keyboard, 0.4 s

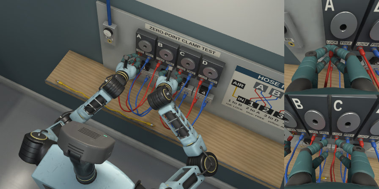R 148 1235 856, 28 53 80, 94 0 -33, 16, tips 19 -16 131, 19 16 131, -19 17 131, -19 -17 131. L -5 1265 966, 36 32 87, 92 0 -38, 0, tips 19 2 131, 19 -7 133, -19 -12 133, -19 5 132. Base. Camera 1559, 2 85 53, 100 -2 0

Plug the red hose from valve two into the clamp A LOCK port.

L> d2 w4
